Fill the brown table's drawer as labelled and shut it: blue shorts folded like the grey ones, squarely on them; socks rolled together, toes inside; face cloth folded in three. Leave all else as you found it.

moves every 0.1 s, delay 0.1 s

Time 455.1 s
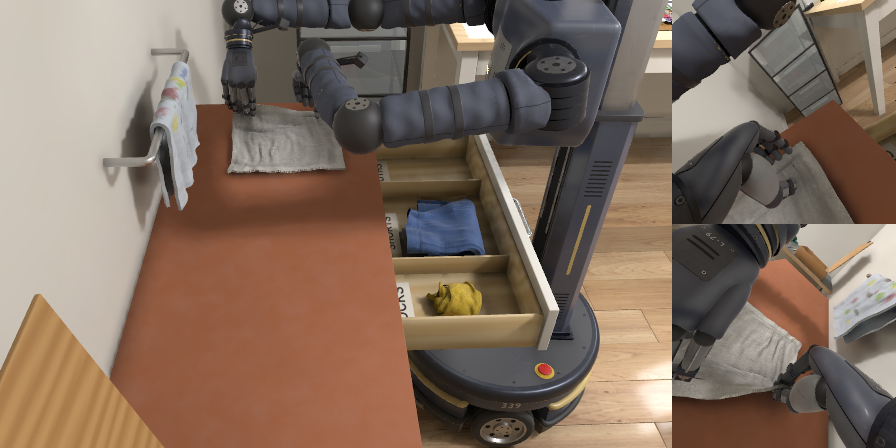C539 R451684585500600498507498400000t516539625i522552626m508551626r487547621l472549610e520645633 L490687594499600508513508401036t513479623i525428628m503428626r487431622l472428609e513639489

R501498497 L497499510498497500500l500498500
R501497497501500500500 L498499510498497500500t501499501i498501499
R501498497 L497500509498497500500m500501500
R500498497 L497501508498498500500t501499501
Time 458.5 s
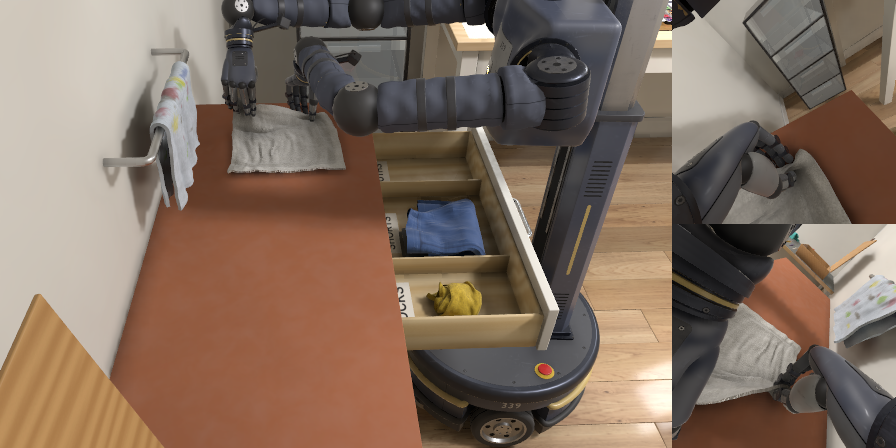C539 R452683582500600500507500400000t516539625i522552626m508551626r487547621l472549610e519644632 L486696600501600496523496403008t515468624i521446626m504443626r487441622l473440609e512639503

L500502498499500500500i500505500m500506500r500505500l500506500
L501502498498500500500t500495500i500505499m500505500r500505500l500506500
L501502497t500494499i500506498m500507499r500505500l500506500
Lt500493499r500506500l500506500
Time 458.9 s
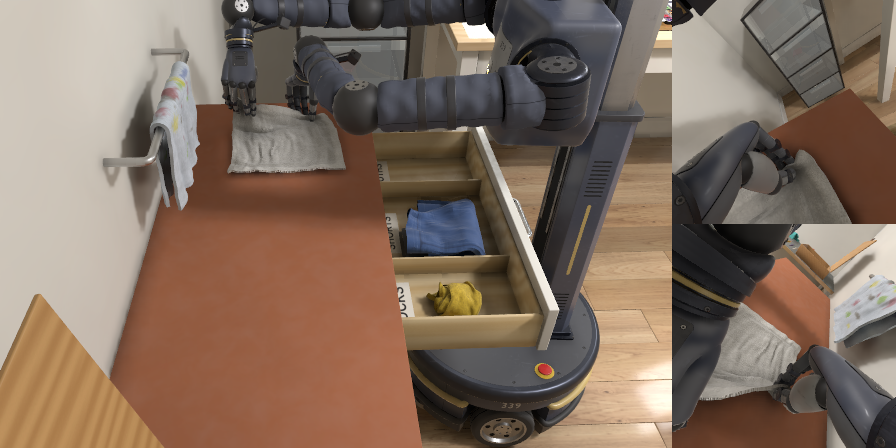C539 R452683582500600500507500400000t516539625i522552626m508551626r487547621l472549610e519644632 L487696600501600494523494403002t515465625i522448626m504448626r487447622l472447610e512638503

L500502497t501489497i499507498m500504498r500507500
L500502497499500500500t503473489i497515494m501507495
Lt506460479i496523489m501512493
Lt507457476i498525487m501513492
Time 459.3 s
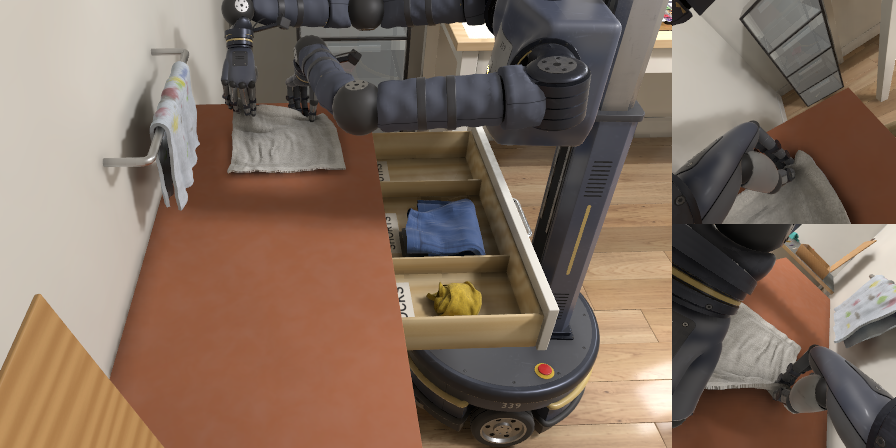C539 R452683582500600500507500400000t516539625i522552626m508551626r487547621l472549610e519644632 L487696599501600493522493403000t513464625i518449626m504449626r487453622l472451610e512638503

Lm502513493
Li498526487
hold
hold
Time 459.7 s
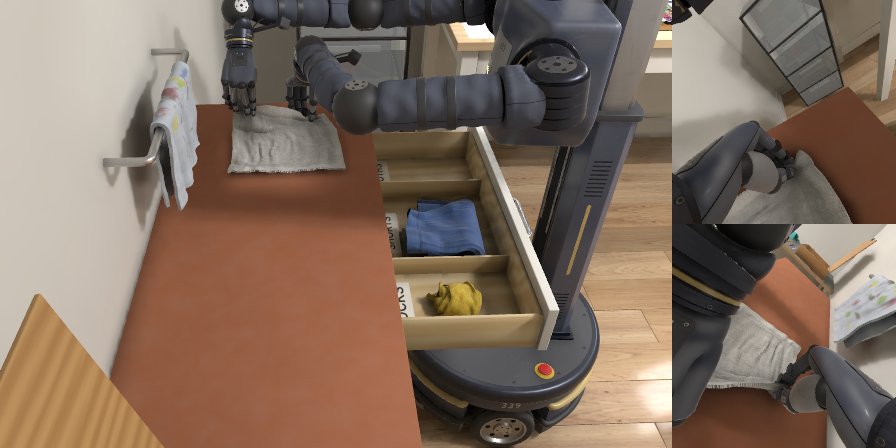C539 R452683582500600500507500400000t516539625i522552626m508551626r487547621l472549610e519644632 L487696599501600493523493403000t513463624i521449626m502450626r487453622l472451610e512638503

Lm503513493
L500500499
L500498498500501500500
R500499500 L501494497501502500500
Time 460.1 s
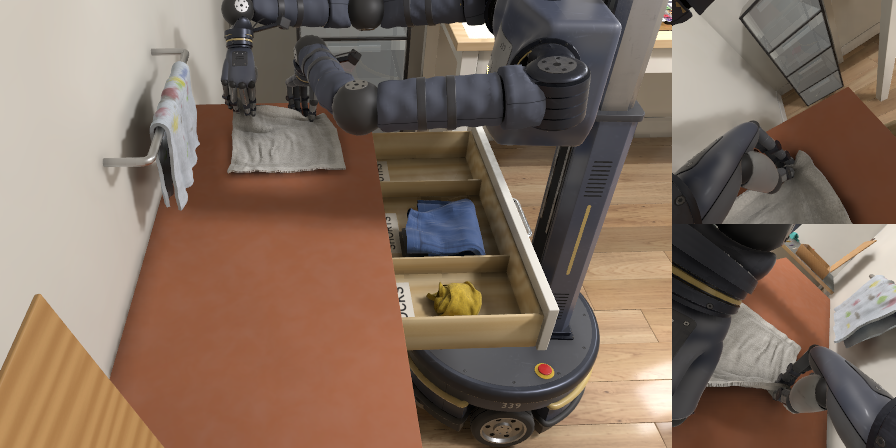C539 R452683582500600500507500400000t516539625i522552626m508551626r487547621l472549610e519644632 L487695599501600493522493403000t514463624i521449626m505450626r487453622l472451610e512638502

R500499499501500500500 L501490496502502500500
L501488495502503500500
R500499499501500501500 L501489495502503500500
R500499500501500501500 L501490494503503500500
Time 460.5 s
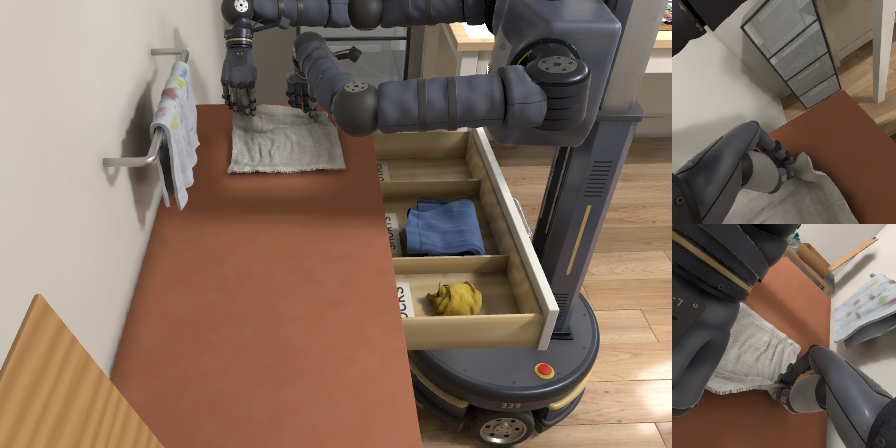C539 R452683582500600501507501400000t516539625i522552626m508551626r487547621l472549610e519643632 L487691597501600496519495402000t514463624i521449626m505450626r487453622l472451610e512637500

R500500500501500500500 L502490493503503500500
R500500499502500500500 L501491492503502500500
L501492491504503501500
R500499499501501500500 L502492490504503500500
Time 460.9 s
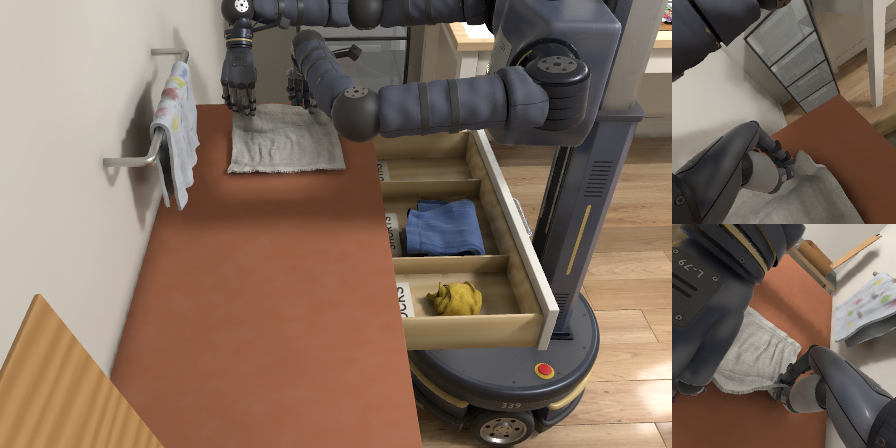C539 R452682581500600503507503400000t516539625i522552626m508551626r487547621l472549610e519643632 L487687594500600500515500401000t514463624i521449626m505450626r487453622l472451610e512637495

R500499499501501500500 L502492490503503500500
R500499500502501500500 L502493489503503500500
L502494488504503500500
R500500499501500500500 L502494488504502500500e502499483
